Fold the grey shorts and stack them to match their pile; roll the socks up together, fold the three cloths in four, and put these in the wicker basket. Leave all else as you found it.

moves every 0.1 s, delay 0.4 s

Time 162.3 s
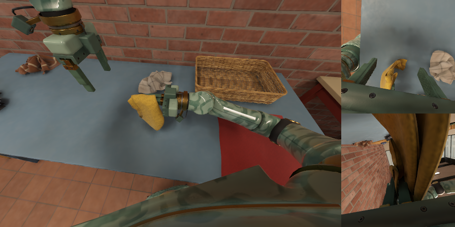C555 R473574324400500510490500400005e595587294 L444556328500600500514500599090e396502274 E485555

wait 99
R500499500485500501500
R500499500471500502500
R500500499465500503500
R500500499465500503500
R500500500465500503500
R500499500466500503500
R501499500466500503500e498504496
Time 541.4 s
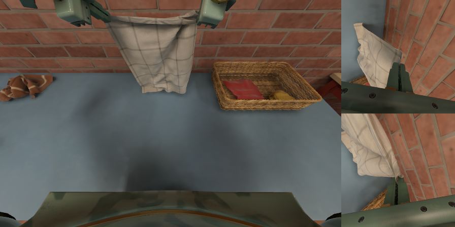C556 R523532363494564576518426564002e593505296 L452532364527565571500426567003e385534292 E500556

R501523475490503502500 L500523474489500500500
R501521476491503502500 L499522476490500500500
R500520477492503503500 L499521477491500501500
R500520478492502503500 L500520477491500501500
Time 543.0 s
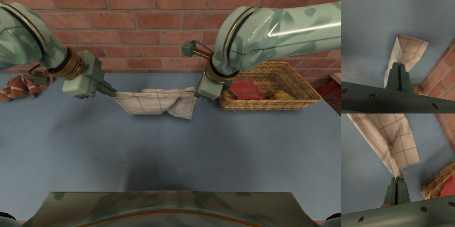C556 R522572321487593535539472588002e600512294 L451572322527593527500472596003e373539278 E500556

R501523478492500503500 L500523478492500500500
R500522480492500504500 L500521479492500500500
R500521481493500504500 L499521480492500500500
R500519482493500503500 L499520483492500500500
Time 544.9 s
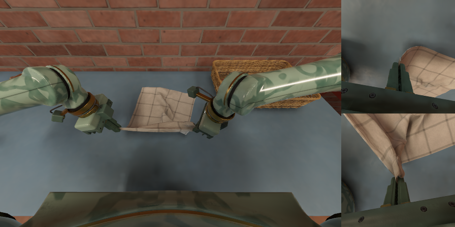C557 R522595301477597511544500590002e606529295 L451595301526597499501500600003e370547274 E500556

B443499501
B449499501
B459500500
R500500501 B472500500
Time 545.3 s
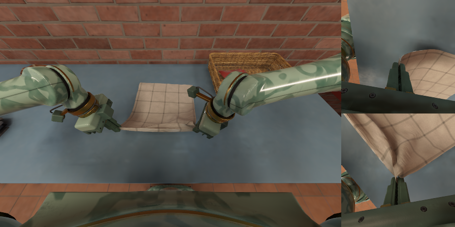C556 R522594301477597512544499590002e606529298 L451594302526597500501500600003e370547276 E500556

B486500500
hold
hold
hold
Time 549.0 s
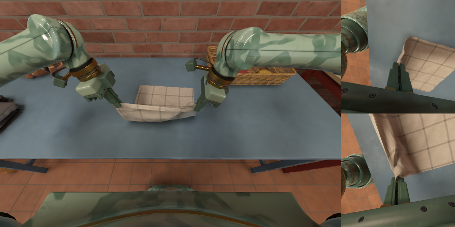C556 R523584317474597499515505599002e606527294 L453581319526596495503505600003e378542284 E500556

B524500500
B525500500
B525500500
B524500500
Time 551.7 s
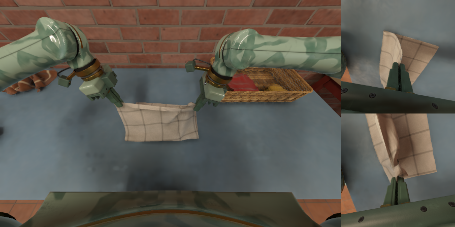C556 R523587320473596494509508599002e605530296 L453584322526596491504508600003e379544286 E500556

R501514513495489502500 L500515514495501500500
R501513513496491501500 L500514513496500500500
R501512514497492501500 L501513513497500500500
R501512514497492502500 L501513514497501500500
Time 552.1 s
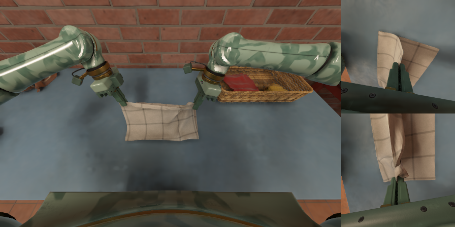C556 R524593325473595482493516598002e601535299 L454591328526595483505516599003e384547291 E500556

R501513514497492502500 L501514514497501500500
R501513514497493502500 L501514514497500500500
R501512513497493502500 L501513513497500500500
R501512512497492502500 L501513512497500500500
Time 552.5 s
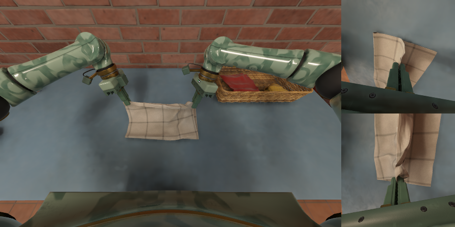C556 R524599331474593472478523595002e595540302 L454597334526594476506523597003e390550295 E500556

R501512512498492502500 L501514512497500500500
R500512511498494502500 L501514511498500500500
R500512511498495501500 L501514511499500500500
R501513510499496501500 L501514510499500500500
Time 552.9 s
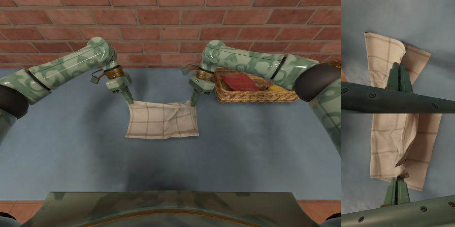C556 R525605337475590464467527591002e588545304 L455603340526592471507528596003e396553298 E500556

R501513510499496501500 L500515509499500500500
R501512509499495501500 L500515509499500500500
R500511508499496501500 L500513508499500500500
R500507505500498501500 L500508505
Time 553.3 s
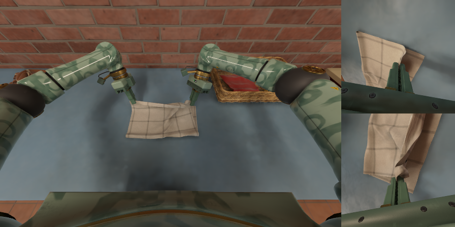C556 R525610343476588458457529586002e579550307 L455610345526591467508532595003e403556301 E500556

hold
L501499499
hold
hold
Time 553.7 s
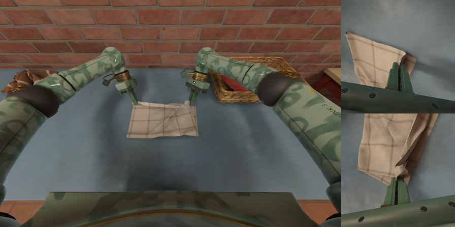C556 R526616347477586455451530582002e570553308 L455616349526590465508534594003e409558303 E500556

R500499500500499500500
hold
R500500499500500500510
R501500499500500500508
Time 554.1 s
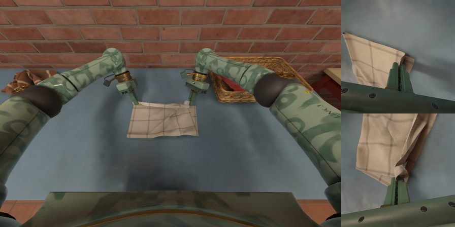C556 R525617347477586455451529582002e569554308 L455617350526590465508534594003e410559304 E500556

hold
hold
R500499500500500500511
hold
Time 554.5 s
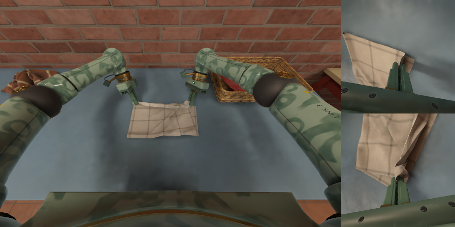C556 R525617347477586455451529582008e568554308 L455617350526590465508534594003e410559304 E500556

hold
hold
R500499499500500500511
hold
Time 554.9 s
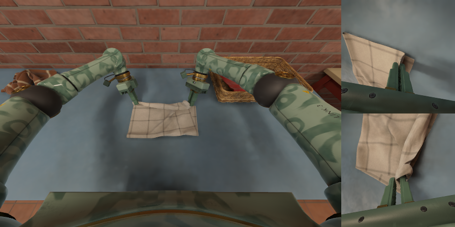C556 R526617347477586455450529582018e568554308 L455617350526590465508534594003e410559304 E500556

hold
hold
R500500499500500500511
hold
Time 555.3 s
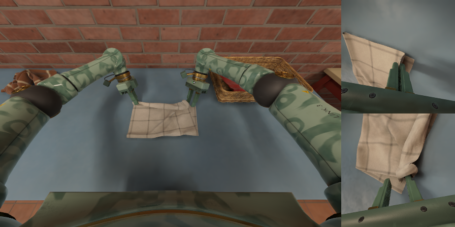C556 R526617347477586455450530582032e568554308 L455617350526590465508534594003e410559304 E500556

hold
hold
hold
hold
hold
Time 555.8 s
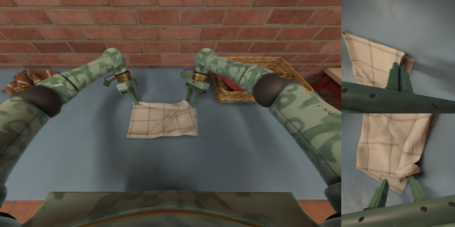C556 R526617347477586455450530582043e568554308 L455617350526590465508534594003e410559304 E500556

hold
R505494501503503499500
R509489502506506498503
R510485501507507498500
R508484501507507498500
R505483503508508497500
R503482504508509496500
R503480504508510495500
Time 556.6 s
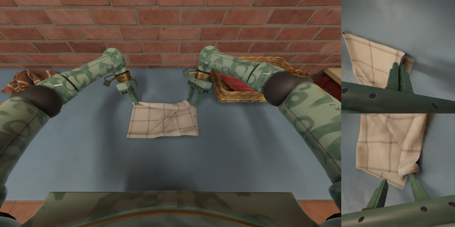C556 R528614348476589461456526586046e574552307 L455617350526590465508534594003e410559304 E500556

R502479505509510494500
R502478506509510495500
R502478507508509495500
R501485504505505497500
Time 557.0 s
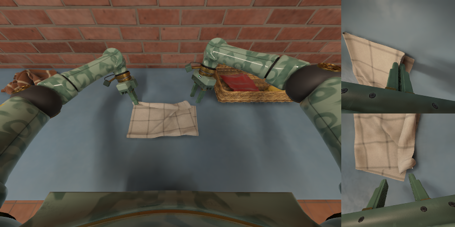C556 R530606349477594475468517593046e585547305 L455617350526590465508534594003e410559304 E500556

hold
hold
hold
R494506496500502500497
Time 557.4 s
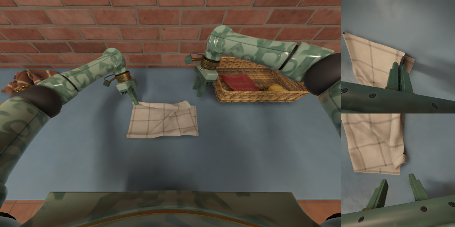C556 R531597352482598490483507598046e589539304 L455617350526590465508534594003e410559304 E500556

R488512493500504499495
R486515492500505499500
R487515493500505500500
R489515493500504500500
R491514494500504500496
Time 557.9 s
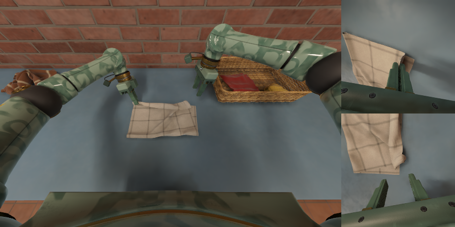C556 R530598352482598491484507599044e590539304 L455617350526590465508534594003e410559304 E500556

R492514495500505500500
R493515496500505500500
R494515496
R495516496
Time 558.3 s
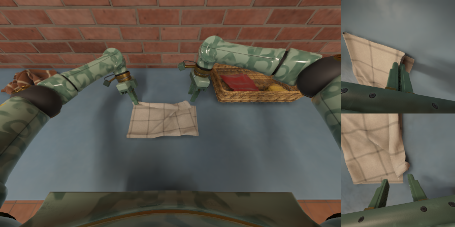C556 R525605349483598492491507599041e587542305 L455617350526590465508534594003e410559304 E500556

R496516497
R497516498
R498516499
R498515498
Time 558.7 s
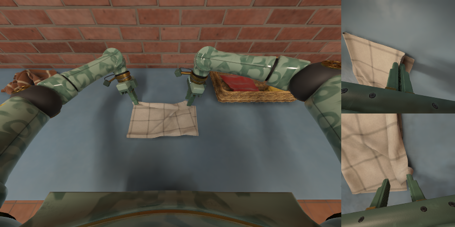C556 R522611347482598493497507600037e586545305 L455617350526590465508534594003e410559304 E500556

R499509498
hold
hold
hold
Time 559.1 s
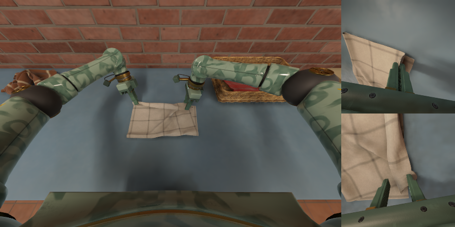C556 R520619347482598493497507600037e584550305 L455617350526590465508534594003e410559304 E500556

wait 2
R500501501499500500494
R500501502499500500488
R500501503
R500501502500500500494
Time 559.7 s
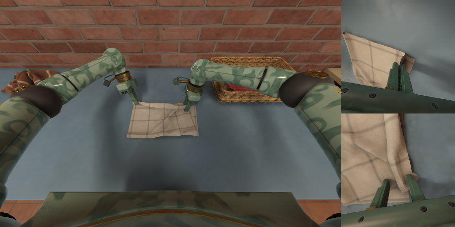C556 R520621346482598493497506600037e584551305 L455617350526590465508534594003e410559304 E500556

R500501502
R500500503500500500490
R501500503500500500490
R500500503500500500497
